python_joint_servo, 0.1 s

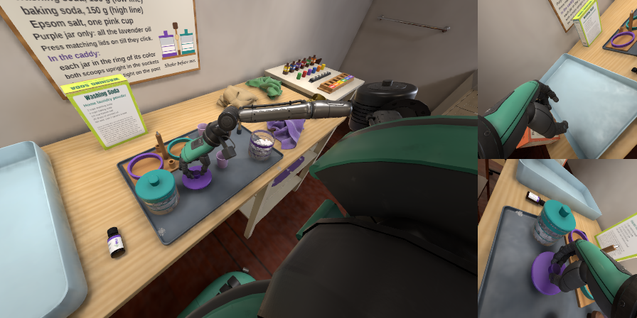R joints 82 75 -94 116 95 -41 -28, 436 -205 47, 0 0 -100, 49 87 0, 16, tips 16 31 124, 25 62 125, 7 62 125, -10 42 56, -22 41 51. L joints -5 75 46 120 89 -89 7, 407 386 298, -1 -1 -100, -97 26 1, 29, tips 15 -17 124, 15 -78 125, 6 -44 74, -10 -40 66, -22 -39 59. Torso joints 243. Base. Head -42 42. Camera 116 -56 494, 46 -50 -73, -66 -74 8
right.servo_j([1.432, 1.312, -1.636, 2.026, 1.652, -0.715, -0.481])
right.gripper.move(0.016)
right.move_thumb(0.016, 0.031, 0.124)
right.move_index(0.025, 0.062, 0.125)
right.move_middle(0.007, 0.062, 0.125)
right.move_ring(-0.010, 0.042, 0.056)
right.move_little(-0.022, 0.041, 0.051)
left.servo_j([-0.093, 1.314, 0.795, 2.092, 1.552, -1.550, 0.126])
left.gripper.move(0.029)
left.move_thumb(0.015, -0.017, 0.124)
left.move_index(0.015, -0.078, 0.125)
left.move_middle(0.006, -0.044, 0.074)
left.move_ring(-0.010, -0.040, 0.066)
left.move_little(-0.022, -0.039, 0.059)
torso.move(0.243)
base.move(0.000, 0.000, 0.000)
head.move(-0.733, 0.734)

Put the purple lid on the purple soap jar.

right.servo_j([1.470, 1.357, -1.590, 2.058, 1.703, -0.788, -0.490])
right.gripper.move(0.001)
right.move_thumb(0.018, 0.058, 0.113)
right.move_index(0.021, 0.049, 0.120)
right.move_middle(0.006, 0.048, 0.119)
right.move_ring(-0.011, 0.043, 0.056)
right.move_little(-0.021, 0.041, 0.052)
left.servo_j([-0.093, 1.314, 0.795, 2.093, 1.552, -1.550, 0.127])
